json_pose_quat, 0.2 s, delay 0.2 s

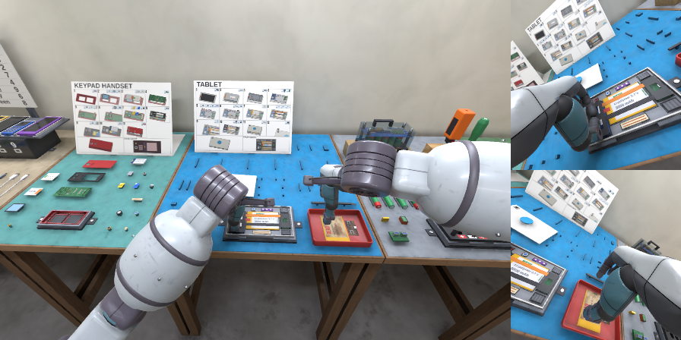R 697 -174 93, 4 -1 -100, 100 -9 4, 49, tips 21 11 153, 22 105 154, 9 54 93. L 692 77 19, -1 1 -100, -99 -11 1, 0, tips 24 -44 133, 27 -70 135, 8 -55 82. Base. Camera 237 3 556, 80 3 -60, 4 -100 0
{"right": {"position": [0.697, -0.174, 0.093], "rotation": [0.018, 0.737, 0.675, 0.013], "gripper": 0.049, "thumb": [0.021, 0.011, 0.153], "index": [0.022, 0.105, 0.154], "middle": [0.009, 0.054, 0.093]}, "left": {"position": [0.692, 0.077, 0.019], "rotation": [0.000, 0.745, -0.667, -0.008], "gripper": 0.000, "thumb": [0.024, -0.044, 0.133], "index": [0.027, -0.070, 0.135], "middle": [0.008, -0.055, 0.082]}, "base": [0.000, 0.000, 0.000]}

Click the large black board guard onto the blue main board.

{"right": {"thumb": [0.022, 0.011, 0.153]}, "left": {"position": [0.692, 0.077, 0.014], "rotation": [0.000, 0.745, -0.667, -0.007], "thumb": [0.025, -0.047, 0.132], "index": [0.027, -0.067, 0.133]}}
